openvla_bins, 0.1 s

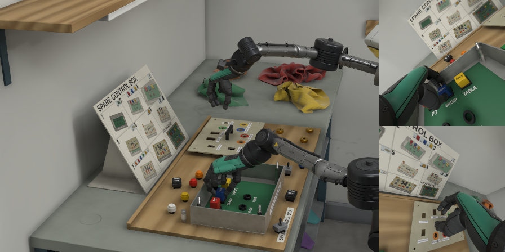R 99 -71 2013, 2 92 39, -69 -27 67, 26, tips 15 26 124, 24 68 125, 6 67 125, -10 40 66, -21 39 60. L 89 181 1765, -15 89 43, 93 27 -24, 16, tips 14 -32 123, 23 -62 125, 3 -62 125, -10 -43 56, -22 -42 51. Base. Camera 898, -2 -92 -38

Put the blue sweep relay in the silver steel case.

128 128 128 128 128 128 69 128 128 128 128 128 128 128 128 128 128 128 128 128 128 128 128 124 128 128 128 128 41 127 133 129 128 125 129 127 126 129 128 128 128 128 128 128 128 128 128
